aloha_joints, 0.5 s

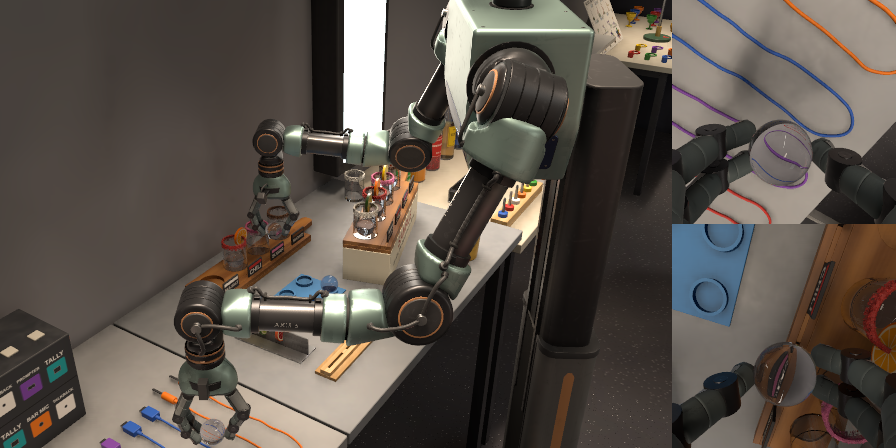R joints 14 16 82 16 -96 7, 491 -344 118, 0 1 -100, 99 -17 0, 35, tips 0 -27 145, 12 26 147, -12 25 146. L joints 19 10 75 9 -94 -2, 517 316 111, 0 1 -100, -100 -1 0, 35, tips 0 25 145, 12 -27 146, -12 -26 147. Torso joints 943. Base. Camera 293 1176 970, 3 -88 -48, -100 -3 0
[0.325, 0.178, 1.315, 0.157, -1.645, -0.040, 0.28, 0.000, 0.025, 0.145, 0.012, -0.027, 0.146, -0.012, -0.026, 0.147, 0.238, 0.275, 1.431, 0.275, -1.675, 0.130, 0.28, 0.000, -0.027, 0.145, 0.012, 0.026, 0.147, -0.012, 0.025, 0.146, 0.943, 0.000, 0.000, 0.000]

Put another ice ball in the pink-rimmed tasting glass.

[0.322, 0.179, 1.321, 0.158, -1.647, -0.039, 0.16, 0.000, 0.020, 0.144, 0.012, -0.021, 0.145, -0.012, -0.022, 0.146, 0.441, 0.374, 1.163, 0.343, -1.629, 0.030, 0.16, 0.000, -0.022, 0.144, 0.012, 0.021, 0.146, -0.012, 0.021, 0.145, 0.943, 0.000, 0.000, 0.000]
